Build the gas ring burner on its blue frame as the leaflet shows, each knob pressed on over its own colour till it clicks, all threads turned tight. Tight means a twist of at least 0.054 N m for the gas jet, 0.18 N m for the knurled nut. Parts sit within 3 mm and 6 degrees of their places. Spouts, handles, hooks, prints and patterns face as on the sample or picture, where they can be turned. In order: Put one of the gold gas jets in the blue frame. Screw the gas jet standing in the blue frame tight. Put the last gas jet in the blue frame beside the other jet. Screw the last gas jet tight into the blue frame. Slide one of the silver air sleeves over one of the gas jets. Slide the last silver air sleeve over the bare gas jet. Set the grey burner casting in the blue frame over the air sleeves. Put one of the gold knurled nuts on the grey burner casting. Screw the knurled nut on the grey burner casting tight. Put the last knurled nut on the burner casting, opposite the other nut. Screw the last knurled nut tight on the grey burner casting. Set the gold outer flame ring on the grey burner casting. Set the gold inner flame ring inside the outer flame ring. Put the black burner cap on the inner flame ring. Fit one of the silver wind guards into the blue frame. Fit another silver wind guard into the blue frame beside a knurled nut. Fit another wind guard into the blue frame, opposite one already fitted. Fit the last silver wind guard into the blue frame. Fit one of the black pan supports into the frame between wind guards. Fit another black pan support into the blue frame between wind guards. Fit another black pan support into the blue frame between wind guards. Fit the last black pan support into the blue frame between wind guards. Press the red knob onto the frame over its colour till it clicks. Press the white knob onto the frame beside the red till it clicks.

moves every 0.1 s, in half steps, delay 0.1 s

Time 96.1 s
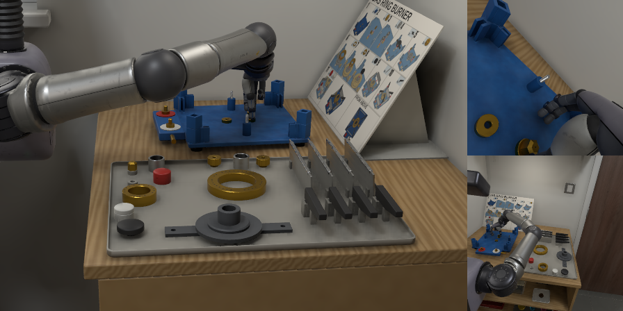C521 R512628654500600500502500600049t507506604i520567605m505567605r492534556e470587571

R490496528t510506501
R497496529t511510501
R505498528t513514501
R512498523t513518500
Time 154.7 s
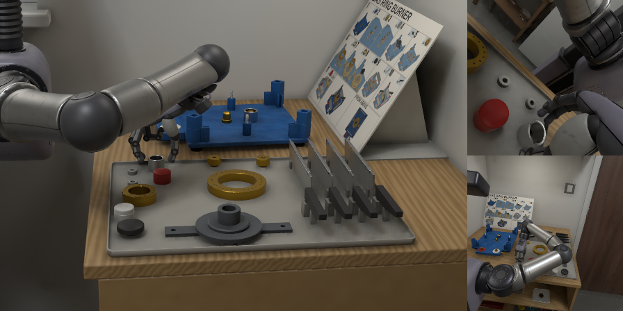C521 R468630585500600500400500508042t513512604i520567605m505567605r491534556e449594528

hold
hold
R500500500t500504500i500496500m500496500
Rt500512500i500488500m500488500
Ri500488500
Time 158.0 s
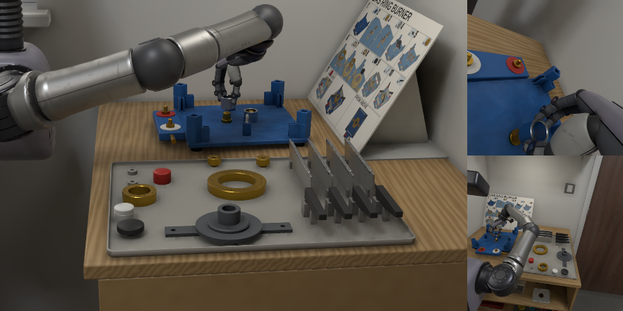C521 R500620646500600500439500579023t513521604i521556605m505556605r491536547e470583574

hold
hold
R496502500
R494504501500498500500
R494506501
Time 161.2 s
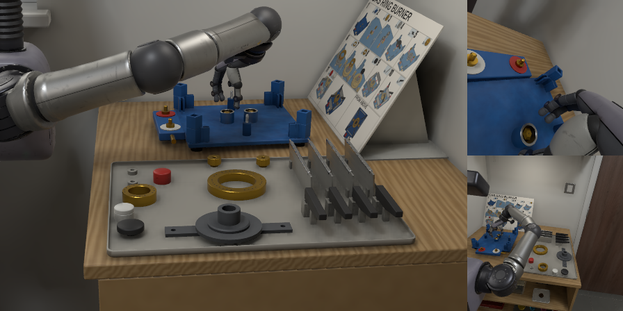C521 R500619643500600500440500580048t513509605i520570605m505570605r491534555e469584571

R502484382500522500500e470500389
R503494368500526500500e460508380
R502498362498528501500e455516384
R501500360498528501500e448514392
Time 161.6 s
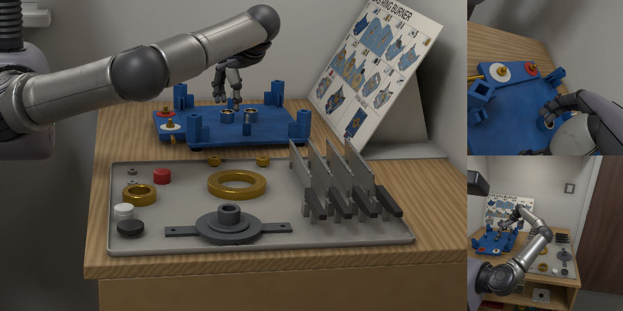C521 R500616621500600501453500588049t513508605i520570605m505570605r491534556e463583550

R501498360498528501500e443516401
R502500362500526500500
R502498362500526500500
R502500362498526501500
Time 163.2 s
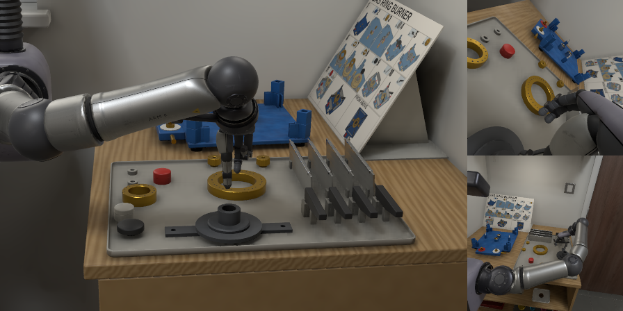C521 R502616530500600500513500599049t513508605i520570605m505570605r491534556e433594517

R501520456498508501500
hold
R500504496
hold
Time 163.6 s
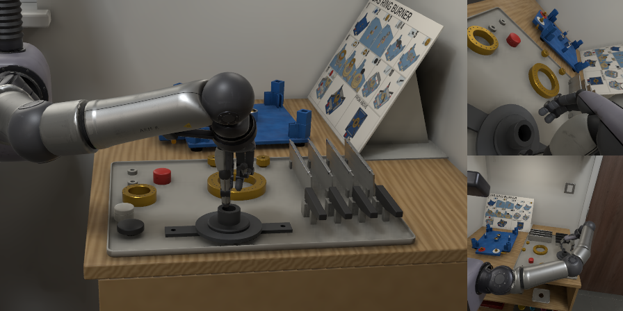C521 R502619522500600500518500598049t513508605i520570605m505570605r491534556e433595517

hold
hold
hold
R500498504
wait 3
R498510505
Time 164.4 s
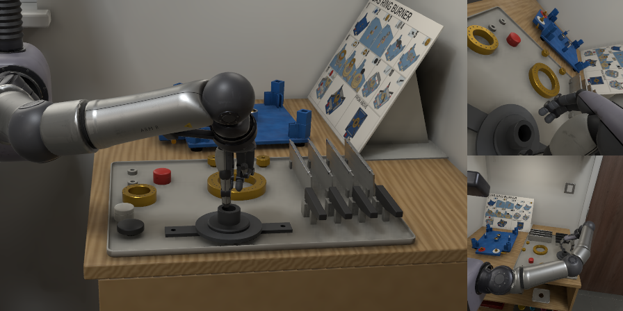C521 R502619522500600500518501598049t513508605i520570605m505570605r491534556e433595517

R497522508502502499500
R497538508
R498544505
R499540503
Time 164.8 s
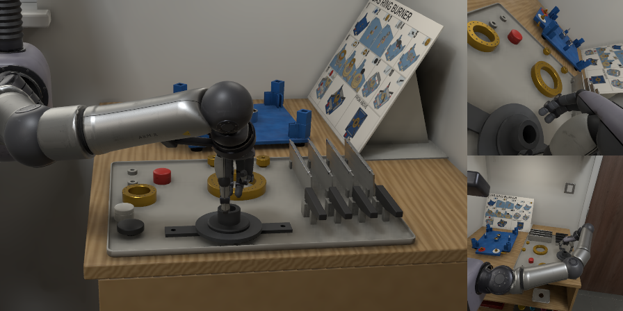C521 R502623523500600500519500598049t513508605i520570605m505570605r491534556e432596516

R499530503
R499516503
hold
hold
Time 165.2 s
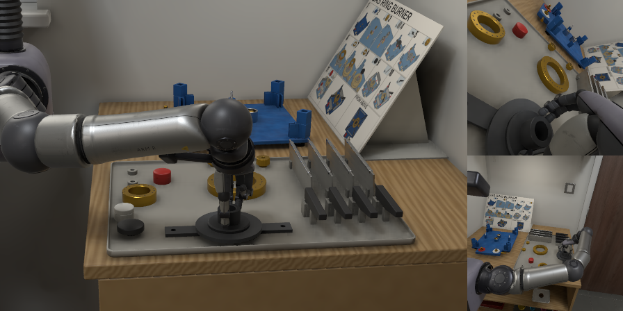C521 R502628523500600500519500598049t513508605i520570605m505570605r491534556e430598515

hold
R499500503t500504500i500496500m500496500
Rt500505500i500495500m500495500
Rt500505500m500495500
R500500500t500504500i500495500m500495500
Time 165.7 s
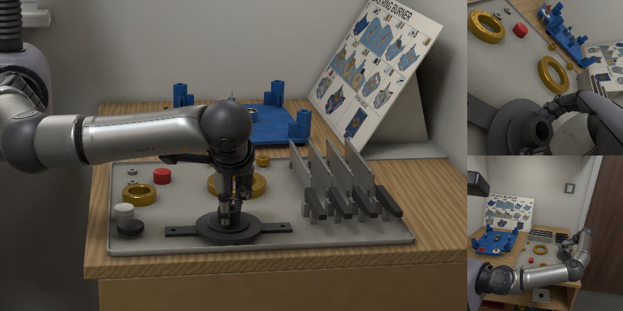C521 R502629523500600500519500598040t513513605i520566605m505565605r491534556e430598515

Rt500504500i500495500m500495500
Rt500504500i500495500m500495500
R499498503t500504500i500495500m500495500
Rt500501500i500494500m500495500
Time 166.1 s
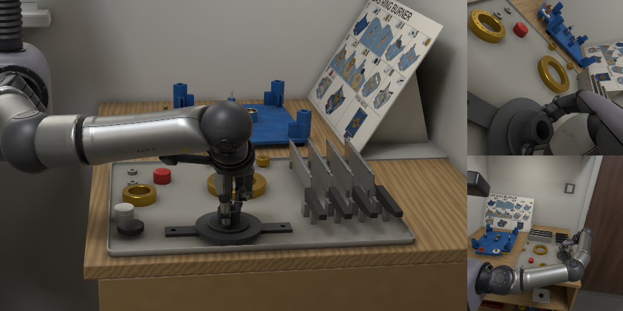C521 R502629523500600500519500598032t513516605i520561606m505560606r491534556e430598515

Rt500505499i500498499m500498499
Rt501515497i499495499m500495498r500500498
Rt502524493i499491497m500492496
Rt502524493i499489497m500490496r500500497
Rt502524493i499487497m500488496
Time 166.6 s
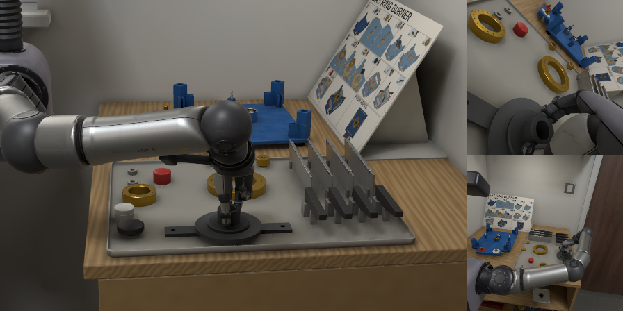C521 R502629523500600500519500598028t513518604i520560605m505559605r491534554e430598515

Rr500500498
Rr500500498
Rr500500498
hold
Rt503524493r500501498
R499492503
R499480503
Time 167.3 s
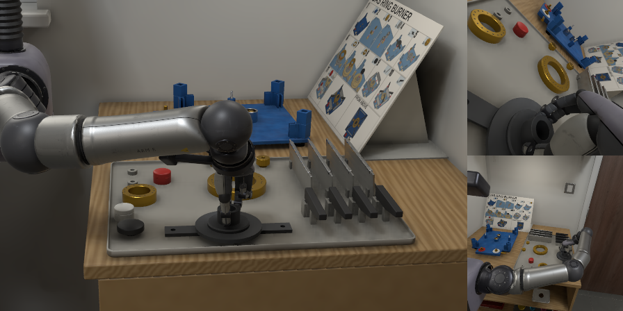C521 R502629523500600500519500598028t513518604i521559605m505558605r491534549e430598515

R498464505m500489496r500501498
R498444512e509492505
R498438525499504498500
R498440542499508498500
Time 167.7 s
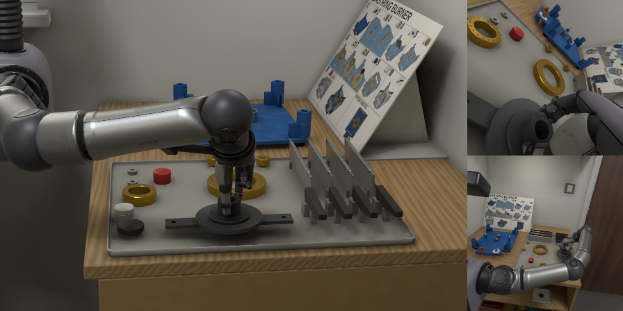C521 R502624524500600500519500598028t513518604i521559606m505558605r491535547e431597516

R499452564500512500500
R499462585500516500500
R499470600500520500500
R499474611500524500500
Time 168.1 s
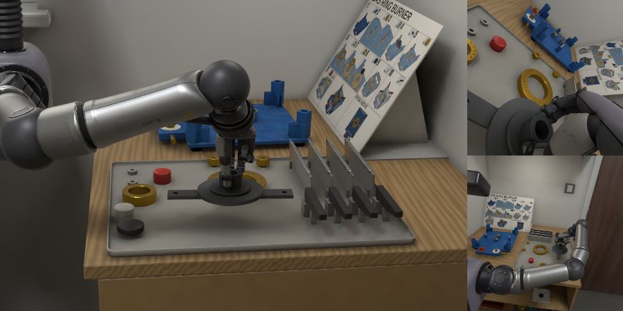C521 R503617537500600500528500596028t513518605i521559606m505558605r491535547e430597515

R500474613500526500500
R499474616502528499500
R499474616502530499500
R499474616502530499500
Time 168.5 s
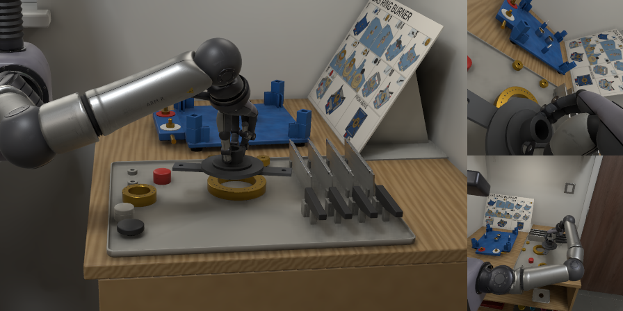C521 R503614553500600500541500591028t513518605i521559606m505558605r491535547e429596515

R499474616500532500500
R501474615500534500500
R501472615500536500500
R499472616502538499500e533464527
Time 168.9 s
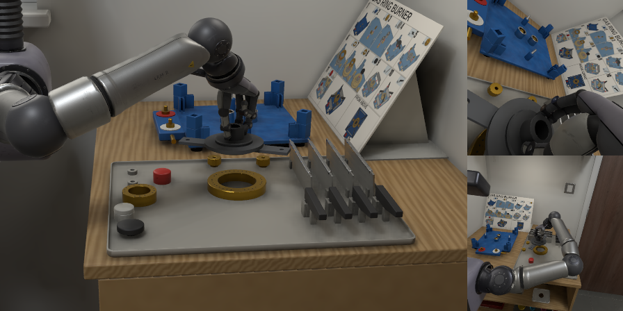C521 R504610574500600499559501581028t514518605i521559606m505558605r491535547e433591518

R499474616501538497500e537462532
R499476616501540497500
R499478616502542499500
R499482616502544499500
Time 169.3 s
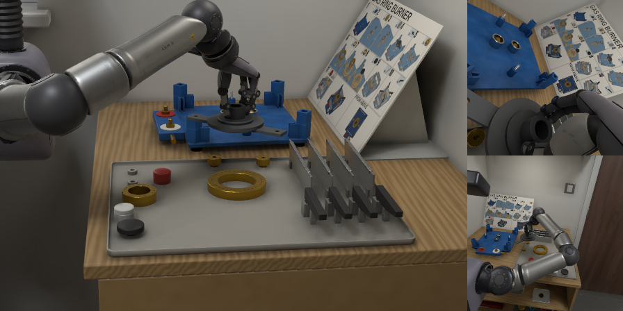C521 R504607591500600499574500567028t514518605i521559606m505558605r491535547e438586522

R500486617500546500500
R502488617500548500500
R500490617500550500500e546436593
R499490616502550499500
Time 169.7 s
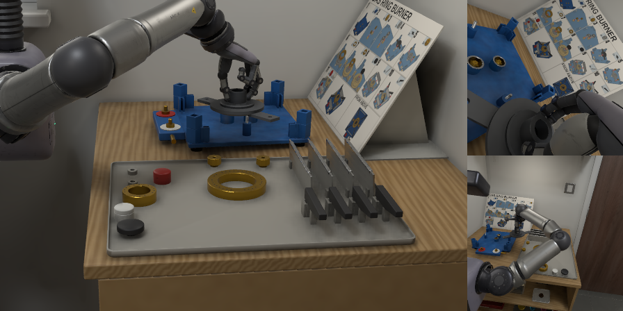C521 R505606610500600499589501546028t514518605i521559606m505558605r491535547e446575534

R499490616501552497500
R499490616501552497500
R499490611501552497500
R498492603502550499500e518468629
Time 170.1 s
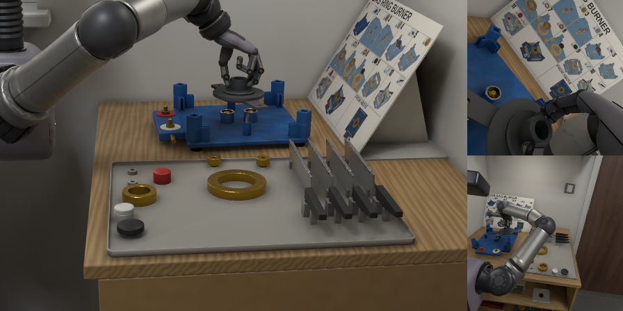C521 R506605632500600499599500514028t514518605i521559606m505558605r491535547e454562558

R499498590502546499500e515482617
R498510572500538500500
R499522553500528500500
R497530534500516500500
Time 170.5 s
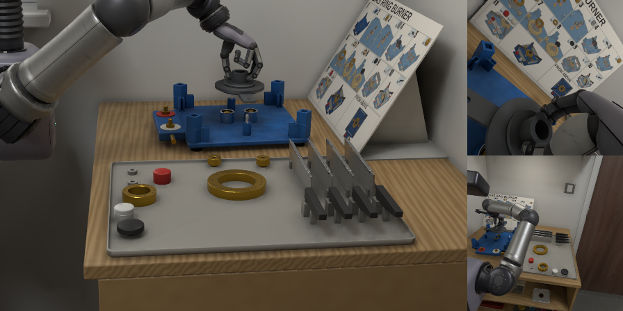C521 R506607644500600500600500492028t514518605i521559606m505558605r491535547e456560573

R496526517501508497500
hold
hold
R497494499500500500500
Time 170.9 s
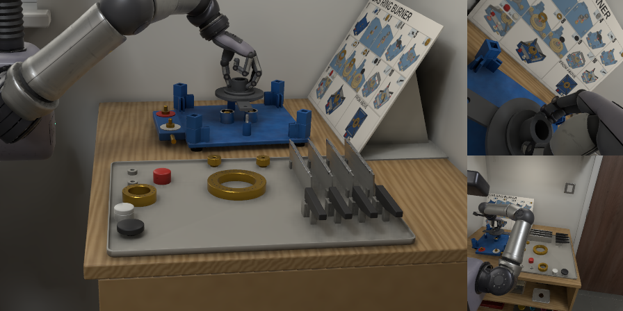C521 R506612648500600500599500487028t514518605i521559606m505558605r491535547e457561579

R498494501
hold
hold
R496498495504496498500
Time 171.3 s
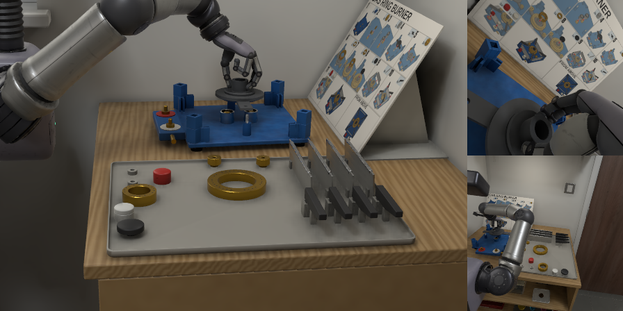C521 R506612648500600500599500487028t514518605i521559606m505558605r491535547e457561579

R494502492506490498500
R494506492
R494506496
R496506500
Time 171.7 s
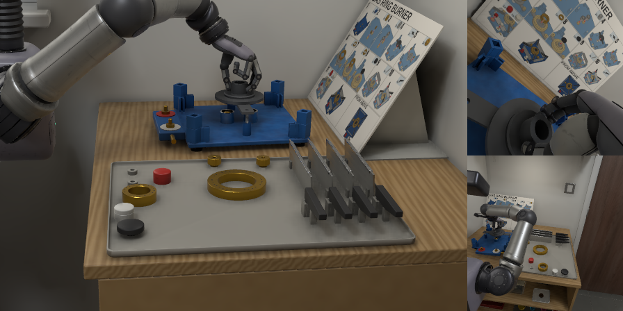C521 R506613646501600502600499491028t514518605i521559606m505558605r491535547e457561576

R496506502
hold
hold
hold
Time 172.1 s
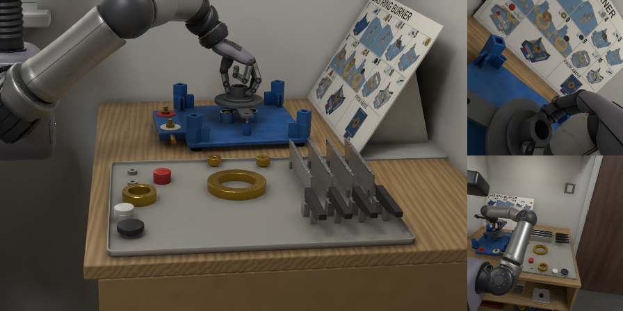C521 R506615646501600502600499491028t514518605i521559606m505558605r491535547e457561576

R496494502
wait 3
Rt501524493i498487496r500501500
R495492498
hold
hold
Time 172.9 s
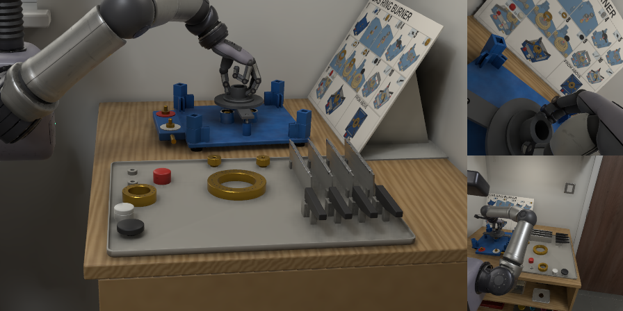C521 R506615646501600502600499491028t513518605i521559605m505558605r491536547e457561576

hold
hold
R496506502
R496516502e509510501
R496520502
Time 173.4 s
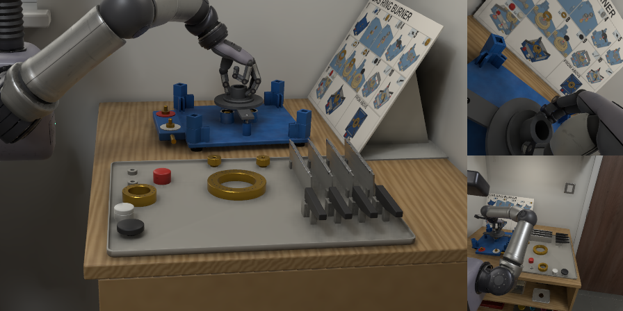C521 R506616646501600502600499491028t513518605i521559605m505558605r491536547e457561576

R496512502
hold
R496498500
hold
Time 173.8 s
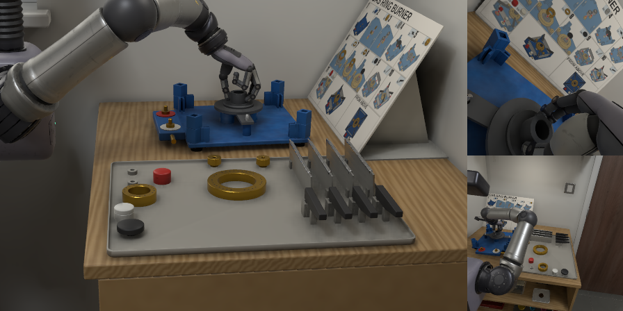C521 R506618647501600502600499491028t513518605i521559605m505558605r491536547e458563576

hold
R496500502t500512497i499493498m500494498
Rt500499500i500499500m500499500
Rt500498500i500501500m500501500
Rt500497500i500502500m500502500
Rt500497500i500503500m500504500
R498498501t500493500i500507500m500508500r500499502
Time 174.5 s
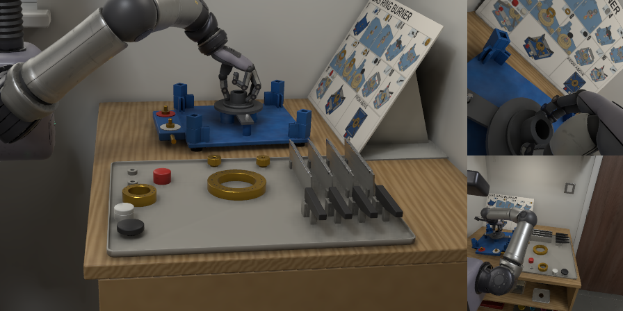C521 R506618647501600502600499491033t513516605i521562606m505561606r491536547e458563576

Ri499507500r500498505
Rt499497500i499504500r500498506
hold
Rr500500503
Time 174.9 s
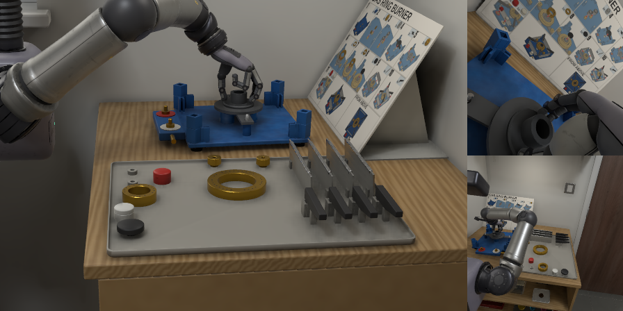C521 R505618647501600502600499491046t513510605i520569606m505568606r491534553e458563576

R500500500r500500502
hold
hold
R500482500
R500464500
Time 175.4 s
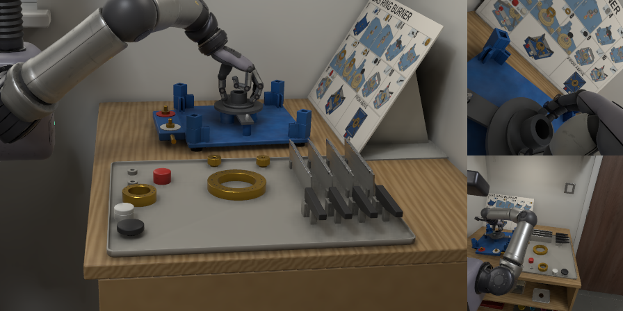C521 R506618646501600502600499491046t513510605i520569606m505569606r491534555e458563576

R501438491500498500500
R503430477
R509442450500494500500e487494449
R515470424500492500500e490506426
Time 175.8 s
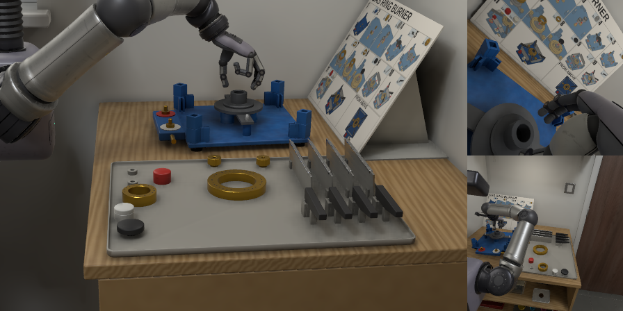C521 R506609644501600502600499492046t513510605i520569606m505569606r491534555e456560574

R522498399498488501500e492520404
R528518382498486501500e488528390
R529528375498484501500e482538386
R528532373498484501500e478544388
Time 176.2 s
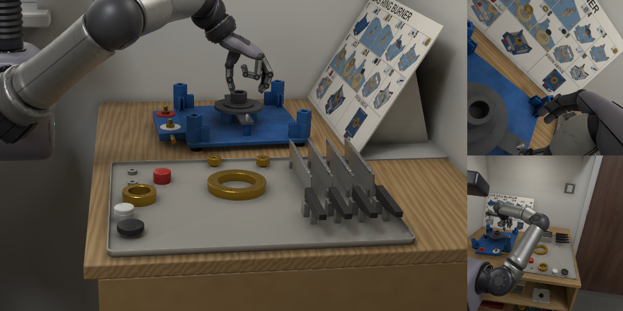C521 R511609625500600502600500500046t513510605i520569606m505569606r491534555e454564555

R528532371498484501500e472550394
R527532374498484501500e469554400
R525536381498486501500e468554414
R523540397497488499500e470550430
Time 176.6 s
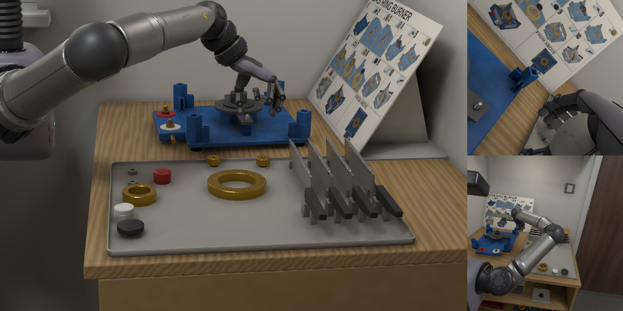C521 R516615603500600501600500509046t513510605i520569606m505569606r491534555e449573538

R515544428497492499500e480540452
R509544459
R502534484
hold
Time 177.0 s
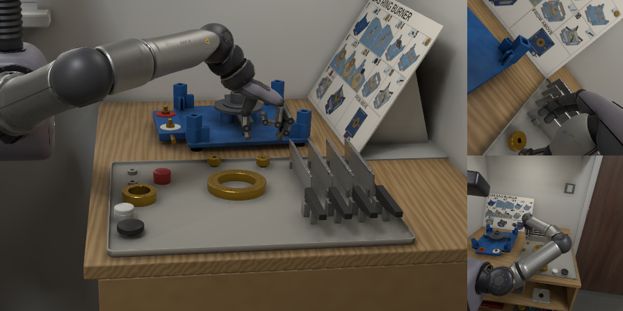C521 R518622593500600500599500513046t513510605i520569606m505569606r491534555e446579531

hold
R499498503500500500500
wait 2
R500510500t500502500i500499500m500498500
R500522500t501510499i499495500m500495499r500500499
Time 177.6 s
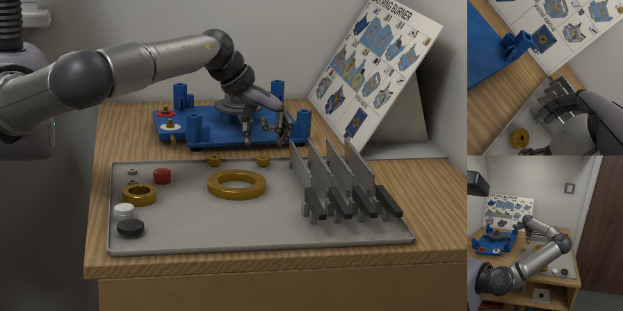C521 R518623593500600500599500513045t513510605i520568606m505568606r491534555e446579531

R498536501t500503500i500499500m500498500r500500501
R498542501t500511498i500494499m500494498r500500499
R498538501t499498500i500499500m500499500r500500501
R498530501
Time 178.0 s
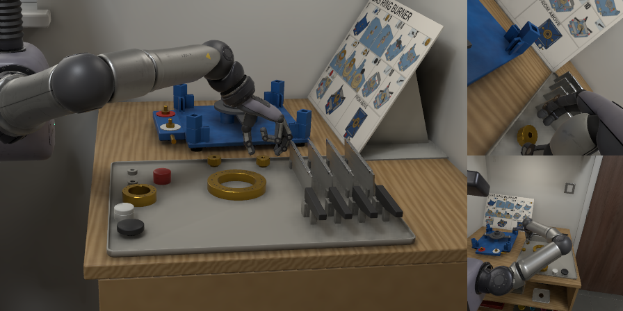C521 R518630593500600500599500513032t513519604i520563605m505563604r491534555e447581531

Rt500495501m500502501
hold
hold
R499500503
hold
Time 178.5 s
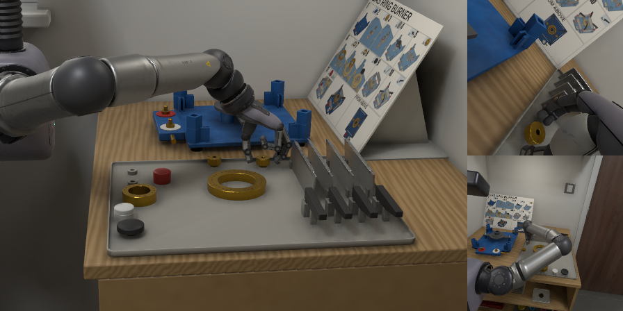C521 R518632593500600500599500513038t513514605i520565606m505565605r491534556e447581531

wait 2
R498500501t500505500i500495500m500496500
Rt500513500i500488500m500488500
Rt500513500i500487500m500488500
R499500503t500502499i500498499m500499499
Rt501506498i500498499m500499499r500500499
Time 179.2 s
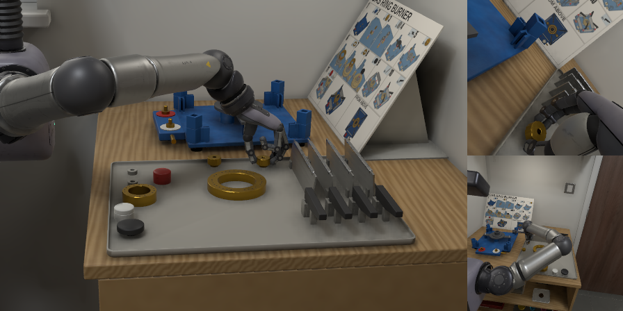C521 R518632593500600500599500513021t512522605i520556606m505556606r491534556e447581531

Rt501513496i499495498m500496498r500500497
Rt502516495i499492497m500493497
Rt501514496r500500498
R498490501t501515496i499491498m500492498r500500498
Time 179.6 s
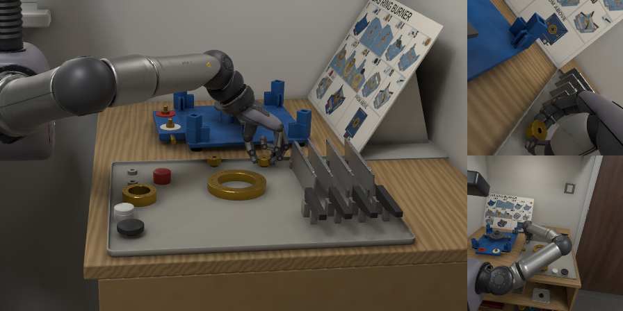C521 R518633593500600500599500513019t513524604i520556605m505556605r491534553e447581531

R498472501r500500498
R498450505500496500500r500500498
R497430512500492500500m499492497r500500498e496484506
R492426532498480501500e501480513
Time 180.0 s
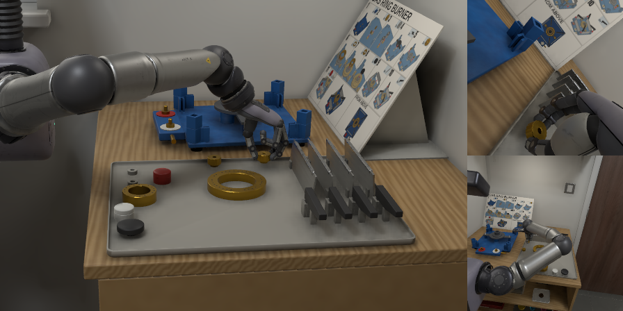C521 R518628593500600500599500514018t512524604i520555605m506555605r491534551e446579531

R486436558500464500500t502515495r500501498e510484519
R480448587500446500500e519484529
R475458610500430500500e530486539
R473460625500420500500m500493497r500501498e538488549
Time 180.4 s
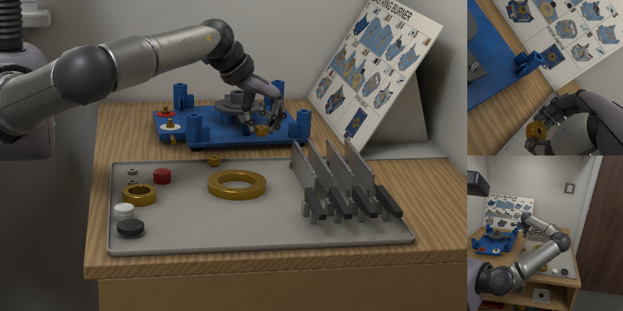C521 R515617603500600500594500535018t513524604i520555605m505555605r491535548e449577535

R471462632500416500500e545492559
R469460633502416499500e549498568
R469460633502416499500e551502578
R469466633502416499500e555508589
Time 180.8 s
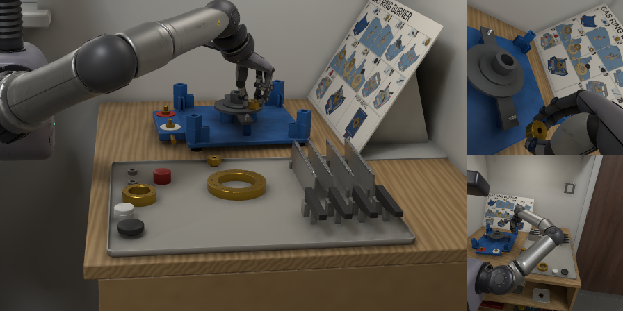C521 R512612622499600499571501570018t513524604i520555605m505555605r491536547e455575543

R468478635500414500500e556516602
R468490635500414500500e555524614
R466498636500412500500e548530629
R468508629502418499500
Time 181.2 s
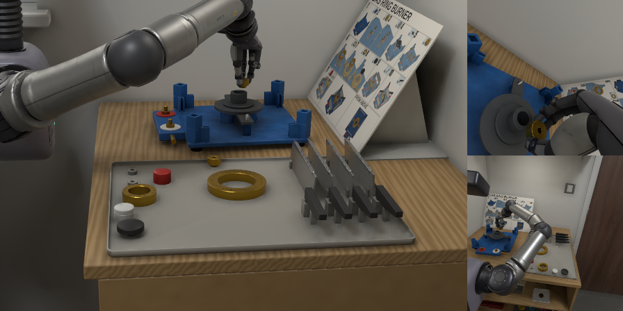C521 R506608647499600499523501597018t513524604i520555605m505555605r491536547e466579565

R471520617502426499500
R477532590502442499500
R486542558502462499500
R492538532501480497500
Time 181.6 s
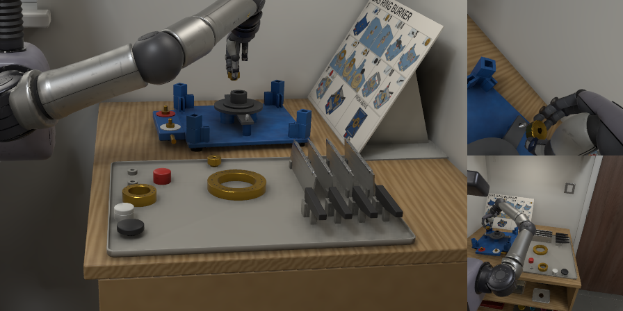C521 R502611665500600500482500598018t513524604i520555605m505555605r491536547e470584584

hold
R497510503
R498502501500498500500
hold
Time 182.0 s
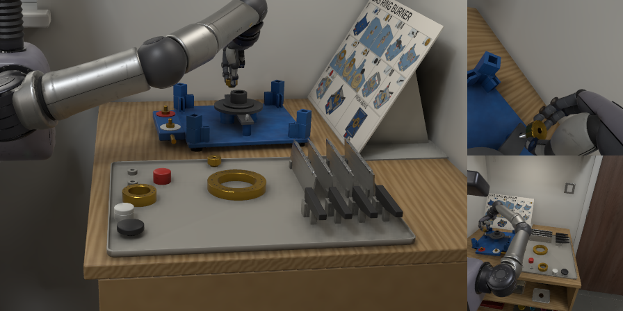C521 R502616668500600500477500597018t513524604i520555605m505555605r491536547e470586585

R498498501
hold
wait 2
R498502501500502500500
R498506501
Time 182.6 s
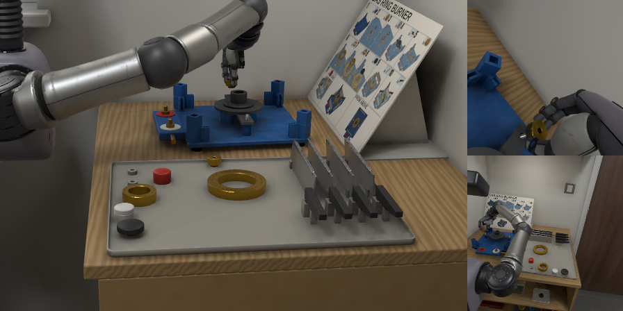C521 R502616668500600500476500597018t513524604i520555605m505555605r491536547e470586585

R497508499
R497508499
R498508501
R498510501
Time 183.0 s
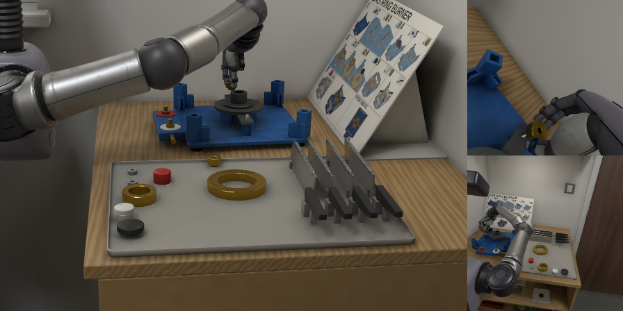C521 R502617668500600500477500597018t513524604i520555605m505555605r491536547e471586584

R498512501
R498514501
R498510501
hold
